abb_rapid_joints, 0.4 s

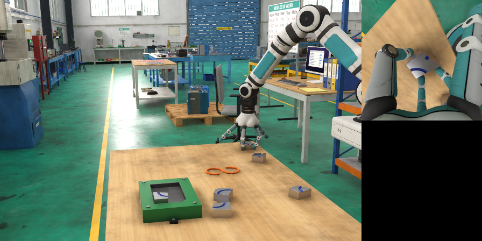R joints 53 38 103 -5 35 -141, 382 -448 28, 0 -8 -100, -3 100 -8, 66, tips 0 -41 147, 111 -36 131, 24 33 146, -24 33 147, -112 -36 129. Torso joints 669. Base. Camera 933 1227 520, -14 -97 -21, -99 15 -2
MoveAbsJ [53.0,38.3,102.8,-4.8,35.2,-141.0], vmax, fine, tool0;
g_MoveTo 65.6;
Set_thumb [0.0,-40.8,146.6];
Set_index [111.0,-36.1,130.9];
Set_middle [24.3,32.8,146.5];
Set_ring [-24.2,32.7,146.6];
Set_little [-112.3,-36.2,129.5];
Set_torso [669.2];
Set_base [0.0,0.0,0.0];

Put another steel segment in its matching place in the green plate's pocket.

MoveAbsJ [53.0,38.6,102.8,-4.9,34.7,-140.9], vmax, fine, tool0;
g_MoveTo 64.8;
Set_thumb [0.0,-39.3,146.6];
Set_index [112.4,-36.8,129.6];
Set_middle [23.3,31.9,146.5];
Set_ring [-23.2,31.3,146.6];
Set_little [-112.0,-36.2,129.8];
Set_base [0.1,0.0,0.0];
